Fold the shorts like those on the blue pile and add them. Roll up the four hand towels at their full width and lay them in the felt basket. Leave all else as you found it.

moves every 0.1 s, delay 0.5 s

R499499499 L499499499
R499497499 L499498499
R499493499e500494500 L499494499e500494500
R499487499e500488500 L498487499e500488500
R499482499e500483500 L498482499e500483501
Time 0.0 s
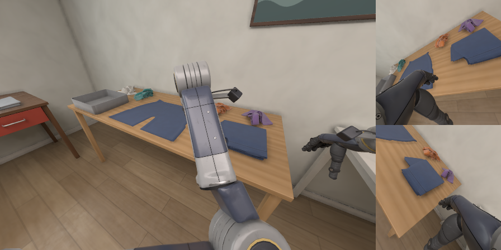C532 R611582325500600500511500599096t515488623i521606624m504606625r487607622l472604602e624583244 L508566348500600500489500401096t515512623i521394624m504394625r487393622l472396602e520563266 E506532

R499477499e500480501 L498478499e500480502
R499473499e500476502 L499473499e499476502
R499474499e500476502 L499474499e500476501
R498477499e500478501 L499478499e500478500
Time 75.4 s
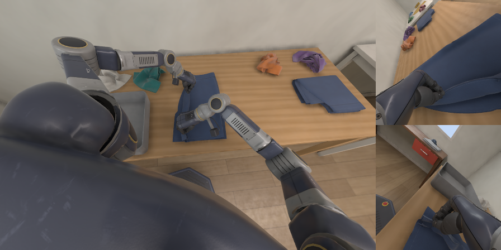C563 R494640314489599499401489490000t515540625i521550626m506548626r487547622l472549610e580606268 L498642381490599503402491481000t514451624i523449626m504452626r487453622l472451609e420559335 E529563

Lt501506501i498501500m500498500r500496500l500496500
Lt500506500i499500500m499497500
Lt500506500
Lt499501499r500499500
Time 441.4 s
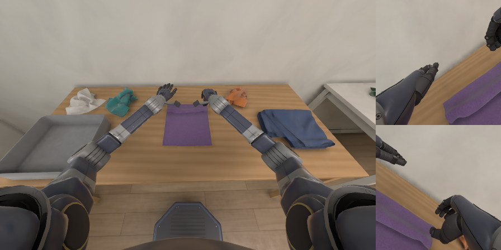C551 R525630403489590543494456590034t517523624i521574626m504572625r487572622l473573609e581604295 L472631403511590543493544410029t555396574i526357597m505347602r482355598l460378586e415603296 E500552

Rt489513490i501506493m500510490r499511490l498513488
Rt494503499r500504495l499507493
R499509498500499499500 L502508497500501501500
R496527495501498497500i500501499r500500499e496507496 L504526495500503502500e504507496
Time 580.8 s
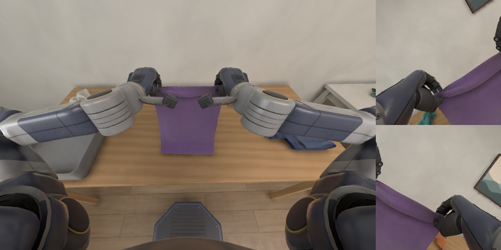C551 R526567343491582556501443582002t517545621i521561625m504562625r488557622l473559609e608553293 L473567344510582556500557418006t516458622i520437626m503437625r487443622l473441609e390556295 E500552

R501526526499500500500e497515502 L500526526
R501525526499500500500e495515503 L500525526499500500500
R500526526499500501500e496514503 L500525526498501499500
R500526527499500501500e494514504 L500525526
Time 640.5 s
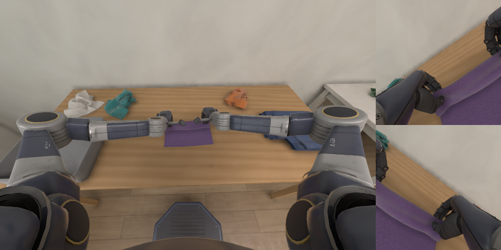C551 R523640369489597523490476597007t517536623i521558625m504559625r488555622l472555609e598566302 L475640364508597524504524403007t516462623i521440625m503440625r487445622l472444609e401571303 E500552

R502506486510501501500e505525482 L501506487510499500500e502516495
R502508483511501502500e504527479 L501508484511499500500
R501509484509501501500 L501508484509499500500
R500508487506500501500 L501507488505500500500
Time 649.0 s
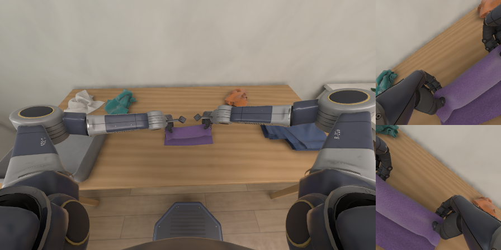C551 R524642361491600498487500599008t516537623i521560625m504560625r487557622l472557609e596556304 L475642356509600500502500400014t517465624i522437625m504437625r487441622l472440609e401566303 E500552

R502500486510501501500r500498500 L500500486510499501500
R502501486510501501500 L500501487510499501500
R502503486510501501500i500488496e504522488 L500503487510499500500
R502504487510501501500r500498499 L501504487509499500500
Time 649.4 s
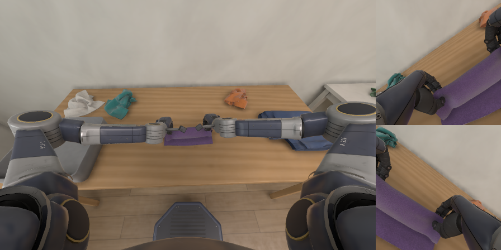C551 R524639355489598515489484598008t516538623i521561626m504560625r488556622l472557609e602562299 L475639351508598517504517402013t517465623i521437625m504437625r487442622l473441609e398570301 E500552

R502505487509501501500 L501505487509499501500e506513500
R502506486509501501500 L501506487509499501500e507513500
R502509484510501501500 L501508485510499500500e508517498
R501510483510501501500 L501510484510499500500e508518498
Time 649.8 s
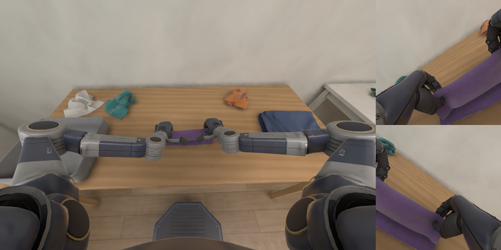C551 R525639350487594530490468594007t516538623i521561626m504560625r488555623l473556609e607573293 L476639346507594532505532405013t517465623i521437626m504437625r487442622l473441609e398577299 E500552

R501509486507501500500 L500509487507499500500
R500507491503500500500 L500506492
R500504496 L500503496501500500500
L500501498
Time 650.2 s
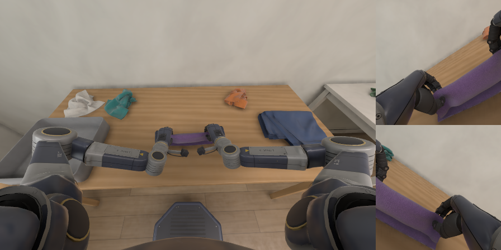C551 R526640345486589544493455589007t517539623i522561626m504560625r487555622l473556609e608582287 L476641342507589545506545411012t517464623i521437626m504437625r487442622l473441609e400584298 E500552

hold
hold
R501499499505501501500 L498500499504499500500
R502499499507501501500t500511496i499489496 L498500499506499500500
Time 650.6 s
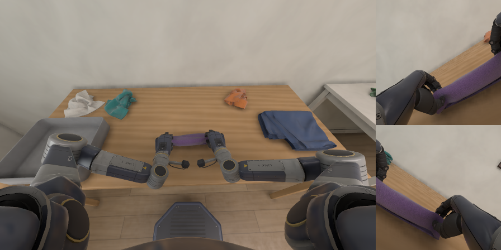C551 R526644340486584553494446584007t517539623i522561626m504560625r487555622l473556609e608589282 L477644337506584555507554416012t517464623i521437626m504437625r487442622l473441609e403590297 E500552

R502499500499500500500t499509497i499491497 L498499499499500500500
R502499500491499498500t499507498m500496499 L498498499491501500500
R501498499489499498500t499504499i499493498m500497499r500500499l500502500 L498498499489501500500t499489496i499509497
R501497499489499498500t498498501i499498499m500501500r500505500l500506500 L498498499489500500500t499489497
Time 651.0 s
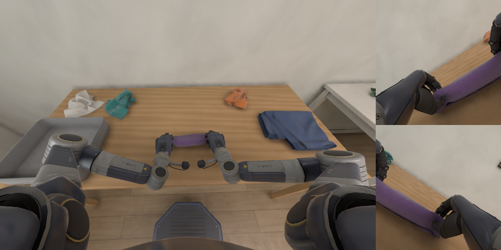C551 R526644340486583554494445583007t517539623i522561626m504560625r487555622l473556609e608589282 L477645337506583556507555417012t517464623i521437626m504437625r487442622l473441609e403590297 E500552

R501496499489499498500t498494501i499501499m500503500r500508500 L498497499489500500500t499493498i500506498m501503499r500499500l500499500e494487502
R501495499489500499500t498493501i500502500m500503500r500508500l500507500 L498496499489501500500t498501500i500501499m500500499r500495500l499494500
R501495499490500499500t498492500i500504500m500505500r500507500l500507500e500480512 L499495499490501500500t498506501i500498500m500497500r500492500l500493500
R500495499491499499500m500503499r500503500 L499494499490501500500t498507500i500497500m500497500r500493500l500493500
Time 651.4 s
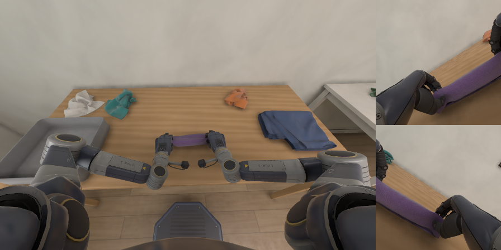C551 R526644340486585550493449586008t517538623i522561626m504560626r487555622l473556609e609589281 L477644336507585552506551414012t517464623i521437625m504437625r487442622l473441609e402589297 E500552

R499493500490499498500t498496499i500504499m500503499r500503500l500504500 L499493501490501499500t498505500i500497500m500498500l500495500
R498491502489499498500t499498500l500503500 L500491502489501499500t498504500i500497500m500498500r500497500
R498490503489499499500t500501500i500501500m500501500 L500490503488501500500t499501500i500499500m500499500l500498500
R499490503489499499500 L500491503489501500500e498482504
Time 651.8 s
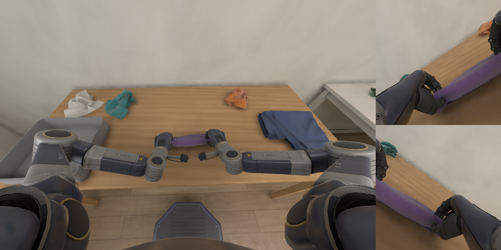C551 R526643339487592537492462592016t516532625i521563626m504563626r487562622l473562609e610582285 L476644336507592539506539408014t517466624i521437625m504437625r487441622l473439609e399584297 E500552

R500493501 L501494501t501499500e498488503
L501497499498500500500
hold
R500500499500500500500
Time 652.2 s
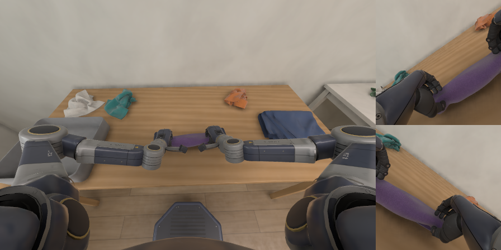C551 R526640339489597520490479597027t514525624i521567625m504567625r487567622l473568609e609572290 L476640336508597522504521402026t514474624i521433625m504433625r487433622l472432609e397579297 E500552

hold
hold
hold
R499498503496499499500t500495500i500505500m500505501r500506500l500505500 L500499501496501499500t500505500i500495500m500495500r500495500l500495500
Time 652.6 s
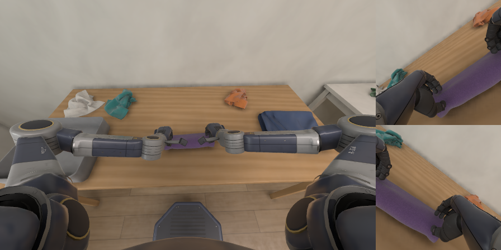C551 R526638340490599513489486598025t515527624i521567626m504567625r487567622l473569609e608565293 L476639336508599513504513401025t515473624i521434625m504433625r487433622l472431609e396574298 E500552

R497497506492499499500t500496500i500504500m500504501r500504500l500504500e491479512 L501498503493501499500t500504500m500496500r500496500
R497497506494499500500t500492500i500508500m500508500r500508500l500508500 L501498504494500500500t500508500i500492500m500492500r500492500l500492500
R498498503497500500500t500497500i500502500m500502500r500502500l500502500 L501498503496500500500t500503500i500497500m500497500r500497500l500497500
R500499501498500499500t500492500i500508500m500508500r500508500l500508500 L500498501t500508500i500493500m500492500r500493500l500493500
R500499500t500497500i500502500m500502500r500502500l500502500 L499499500499500500500t500503500i500497500m500497500r500497500l500497500
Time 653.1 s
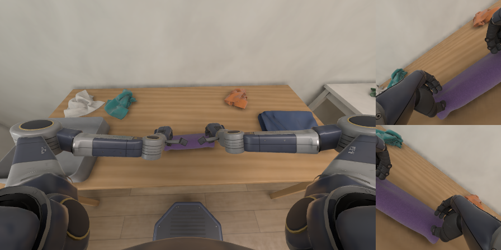C551 R526639340490599511489488599025t515527624i521567626m504567625r487567622l473569609e608565293 L476639336508599513504512401025t515473624i521434625m504433625r487432622l472431609e397574299 E500552

R500499501499500500500t500491500i500509500m500509500r500509500l500509500 L499500501t500509500i500491500m500492500r500492500l500493500
Rt500498500i500502500m500502500r500502500l500502500 L500499501499500500500t500503500i500497500m500498500r500497500l500497500
R500499501499500500500t500491500i500509500m500509500r500509500l501506500 L500499501t500509500i500491500m500492500r500491500l500492500
R500499501t501497500i500502500m500502500r500502500l500502499 L500499501499501500500t500503500i500498500m500497500r500497500l500497499
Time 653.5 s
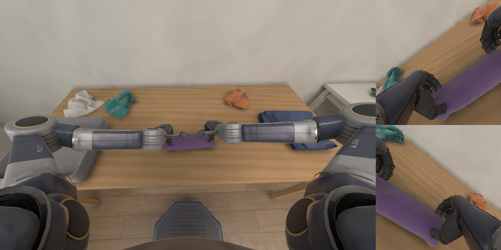C551 R525637342491600503488496599038t515521624i521573626m504573625r487574622l473576610e605559296 L477638338509600504503504400039t515480624i521426625m504426625r487426622l472424610e397571299 E500552

R500499501t501490500i500509500m500509500r500510500l500506499 L500499501t500509500i500491500m500491500r500491500l500493499
R500499501l500505499 Li500494500l500494498
R500500500499500500500t500494500 L500500500
hold
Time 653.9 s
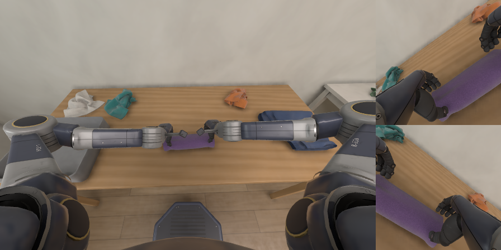C551 R526637342491600501487497599051t514514625i521580626m504580626r487580622l472583610e605558297 L477638338509600503503503400052t515487624i521419625m504420625r487419622l472417610e396571299 E500552

R500499499
hold
Rt500498500i500503500m500503500r500502499l500502500 Lt500502500i500498500m500498500r501498500l500496498
hold
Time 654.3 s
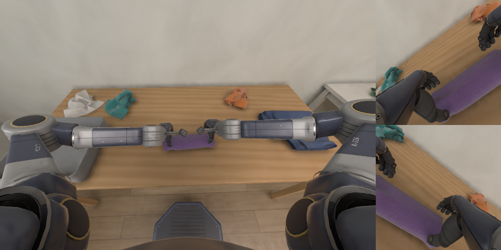C551 R526637343491600501488498599069t515505625i521589626m504589626r487590622l473589609e604557297 L477638339509600502502502400069t515495625i521411625m504411625r487410622l472409608e396570299 E500552

R500500499l500503499 Lm500498500
Rl500502499 Lr500499500
R500501499t500495500i500505500m500505500r500505500l500506498 L500500499t500504500i500496500m500496500r500496500l499493498
R500506499t500487499i500513499m500513500r501510500l499511495 L500506499t500512499i500490500m500488500r500490500l499488495e501500501
R500512499t500487499m500513500r500513500 L500513499t500513499i500489500m500486500r500487500
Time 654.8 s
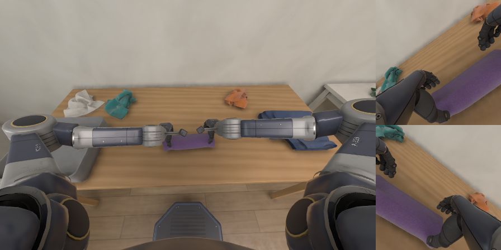C551 R526637343491600500488499599072t515503625i521590626m504590626r487591622l473590609e604557297 L477638339509600502502502400072t515497624i521410625m504410625r487409622l473410609e396570299 E500552

R499517499l500507497 L500517499499500500500l499491496
R500518499 L500517499i500496499
R500516499r500501500e497510502 L500516499
R500514499 L500514499
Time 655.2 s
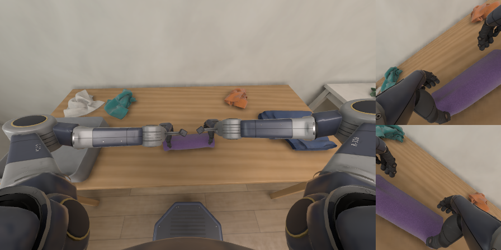C551 R526638343491600500488499599081t515499625i521595626m504595626r487595621l473596607e604557297 L477638339509600502502502400079t515500624i521406625m504406625r488406622l473407608e396571299 E500552

R500513499i500502499 L500513499
R500511499 L500511499e502505500
R500507499 L500507499e502502501
hold
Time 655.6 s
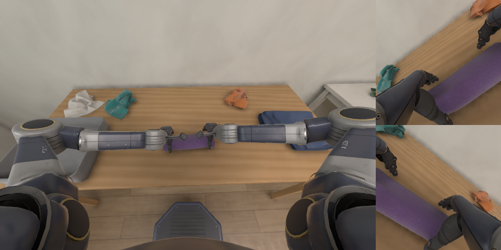C551 R526646343491600500487499599096t515488623i521603625m504606626r487606621l472603603e604563298 L477646339509600501502501400096t515511623i521397625m504394625r488394622l472398603e397574299 E500552

hold
hold
hold
L500499499
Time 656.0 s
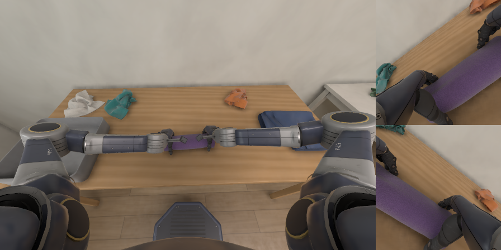C551 R526651343491600500488499599096t515488623i521602625m504606626r487606621l473603603e603567298 L477652339509600501502501400096t515512623i521395624m504394625r488394622l472398603e398578299 E500552

hold
L500498500
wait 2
L500500499
Rt500502501i500502500m500497500r500497500l499499500 Lt500498501i500502501m500503500r500502500l499500500
Ll499500500
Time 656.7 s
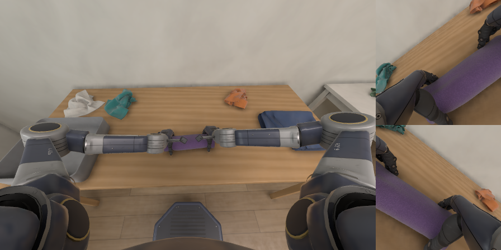C551 R525651343491600500488499599096t515488623i521601626m504606626r487606621l473603603e603568298 L477652339509600501502501400096t515512623i521395624m504394625r488394622l472398603e398578299 E500552

R500499499t500505502i500499500m500497500r500495500l500498501 Lt500496501i500503501m500504500r500503500l500502501
Ri499500500m500502500r500496500 Li500503501m500501500r500506500l500503502
Rt500511502i500496501m500499500r500496500l499500500 L500499499t500491502i499506501m500503500r500507500l500503502
Rt500517503i500492502m500497500r500497500l499500500 Lt500485503i499509502m500504500l500502501
Rt500518502i500491502m500495500 Lt501483503i500510501m500506500r500503500
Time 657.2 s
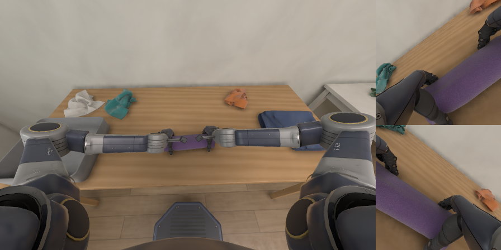C551 R525651343491600500488499599096t515489623i521602625m504605626r487605621l472601604e603568298 L477651339509600501502501400096t515511623i521396625m504395625r488395622l472398604e398578299 E500552

R500499499t500513501i500493501m500496500r500498500l500501500 Lt501486502i500508501r500502500l500501500
Rt500508500m500497500r500498500l500501500 Lm500503500r500502500
Rt500505499i500497500m500497500r500497500l500499500 L500499499t500495500i500503500m500502501r500503500l500501501
Ri500497500 L500499499501500500500t500497499m500502500
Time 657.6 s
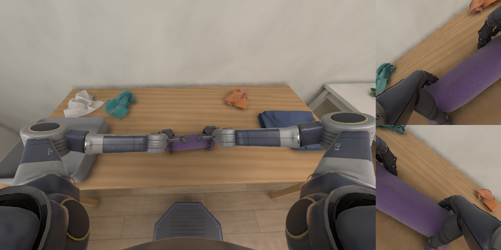C551 R525651343491600500488499599090t515497625i521600626m504604626r487600621l472598606e603568298 L477651339509600501502501400090t515504625i521401626m504398625r488402622l472402606e398578299 E500552

R500499499t500503499i500497500m500497500r500497500l500499501 Lt500497499
Rt500504499i500496499m500496500r500496500l499500500 Li500502500m500502500r500501500l500501500
Rt500504499i500495499m500495500r500495500l499499500 Lt500497499i500503499m500503500r500503500l500502501
Rt500506498i500494499m500494500r500494500l500496502 L500499499l500502501
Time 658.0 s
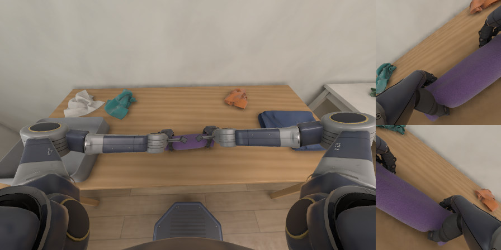C551 R525651343491600500488499599068t515512627i521592627m504599626r487598621l472598606e603567298 L477651339509600501502501400068t515489628i521410627m504403625r488404622l473406607e398578299 E500552

Rt500506498i500492499m500491500r500490500l500491502 Lt500497499i500503499m500503500r499504500l500503501
R500499499t500504498i500493499m500492499r500490500l500493501 Lt500495498i500506499m500505499r499506500l500505502
Rt500498499i500497499r500494500l500496500 Lt500493498i500508499m500508499r500508500l500507501
Rt500492501i500501500m500497500r500499500l500499500 L499499499t500491497i500511499m500511499r500512500l500511501
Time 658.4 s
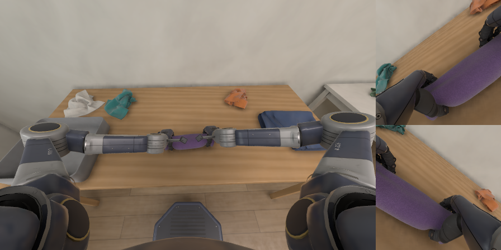C551 R525651343491600500488499599059t515517626i521587627m504595626r487593621l472594607e603567298 L477651339509600502502502400062t515486627i521412627m504406626r488407622l472406607e398578299 E500552

R500499499501500500500t499488501i500504500r500502500l500501500 Lt500496499m500510500r500511500l500512500
Rt499493501i500501500m500497501r500499500l500498500 L500499499m500507500r500509500l500506500
Rm500497500 Lt500503500i500501500m500503500r500503500l500502500
Rt500503500i500496500m500496500r500496500l500496500 Lt500506500i500498500r500499500l500499500
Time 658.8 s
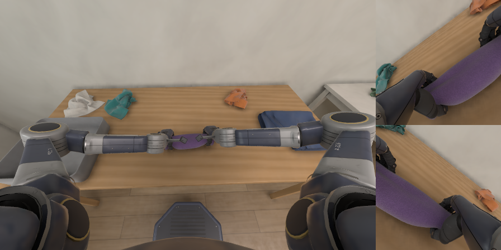C551 R525651343491600500488499599045t516523624i521580626m504585625r487583621l472585609e603567298 L477651339509600502502502400053t516481625i521417626m504411625r487412622l472410609e398578299 E500552

Rt500505500i500498500m500499500r500495500l500495500 L500499499t499507501i500496501m500500501r500497500l500498500
R501499499t501511499i500495500m500498500r500495500 Lt499503501i500500501m500503501r500500499l500501500
Rt501517497i500492499m500496499r500495500l500496500 L500499499501500500500t500496500i500503500m500501500r500505500l500505500
R500499499t501517497i500490499m500494499r500496500l500497500 Lt501490499i500506499m500501499
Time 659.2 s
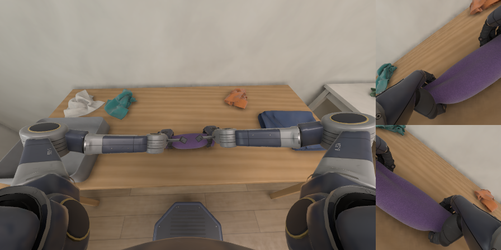C551 R525651343491600501487498599055t515512625i521582625m504583626r487583621l472584609e603568298 L477651339509600502502502400038t516476624i521426625m504422625r487424622l472422610e398578299 E500552

Rt501514497i500491499m500493499r500495500l500495500 Lt501488498i500507498m500502499r500505500l500505500
Rt500505499r500495500l500494500 Lt500494499i500504499m500501500r500503500
Rt500500501i500497500m500496500r500494500l500494500 Lt500499500i500502500m500501500r500503500l500502500
Rt499497501r500495500l500495500 Lt499502501l501502500
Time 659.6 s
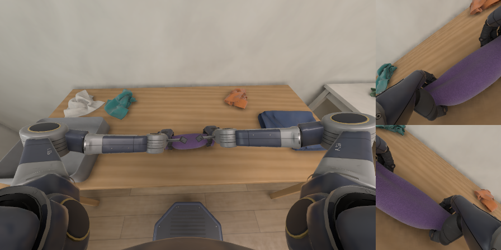C551 R526650343491600501488498599045t515519624i521578625m504580625r488577621l472579609e603568298 L477651339509600502502502400044t515483624i521423626m504423626r487423621l472421610e398578299 E500552

Rt499496501i500499500 Li500500501r500502500
Rt499498501m500498500r500497500l501497500 Lm500501500r500502500l500502500
Rt500498501
Rt500498501i500501501m500500501 Li500501500r500502500l500502500
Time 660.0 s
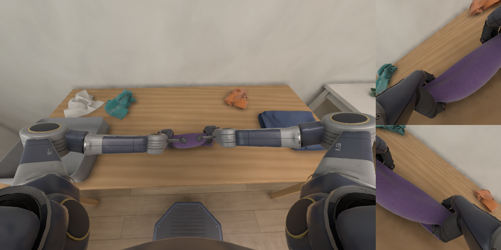C551 R525650343491600501487498599024t516532622i521570625m504573624r488572621l472573609e603567298 L477651339509600503502502400031t516473623i521429624m504425625r487429622l472427610e398578299 E500552

R500499499t500499500m500500501r500498500l500499500 L500499499
R500491499i500500501 L500491499499500500500t500501500
R500481499498500500500i500499500m500499500l500499500 L499481500498500500500
R501476498499500500500r500499500e501478501 L499476500e498483503
R500475498502500500500l500499500e502481499 L499476499502500500500e498485502
R500476499503500500500e503486498 L500476498504500500500e499489501
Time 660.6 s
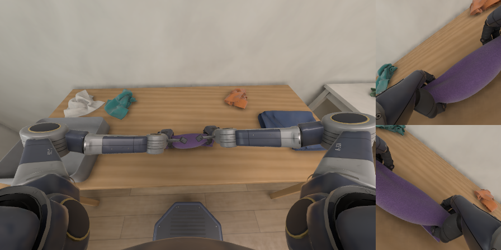C551 R526650343491600501487498599028t516527624i521569625m504571625r488567621l473568609e603567298 L477651339509600503502502400033t515475624i521429626m504426625r487431622l472430610e398578299 E500552

R500477499503500500500e503488497 L500477498504499500500e498489501
R499476498504501500500e502487497 L499476500503500500500e498487500
R498474497503502501500e501486498 L498474501503502500500
R498473497503503501500e501486498 L497472501503502500500
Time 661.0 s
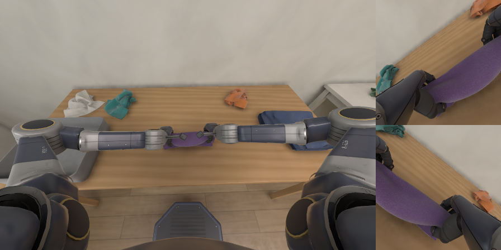C551 R526644343491600499487499599029t515526624i521570626m504571626r488565621l473567609e604562298 L476644339509600501502501400034t515476624i521429626m504426625r487432622l472431610e397573299 E500552

R498472497503503500500 L498472501503502500500
R497472497503502500500 L498473501502503500500
R497473497503502500500 L497473502502503500500
R498473497503503500500e498484499 L497473502503502500500e494483495
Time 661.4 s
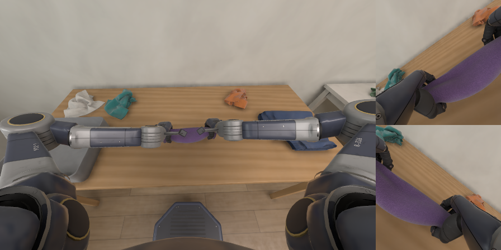C551 R526634343491599505488494599029t515526624i521570626m504570625r488565621l472566609e605556296 L476634339509599506503506400034t515476624i521429626m504426625r487432622l472431610e396568299 E500552

R498474497502503500500e497483499 L498474501503502500500e494483496
R498482498501502500500e498489500 L499482500e497489496
Re498496501 L500493499501501500500
R500499499
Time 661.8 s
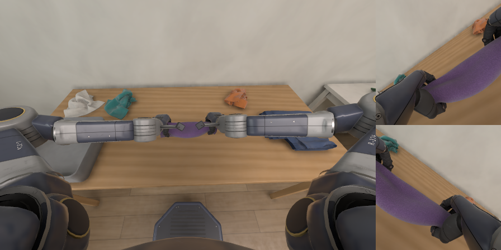C551 R525621342490599510492490599029t515526624i521570626m504570625r488565621l472566609e606549296 L475622341509599510499510401034t515476624i521429626m504426625r487432622l472431610e393561298 E500552

hold
hold
hold
hold
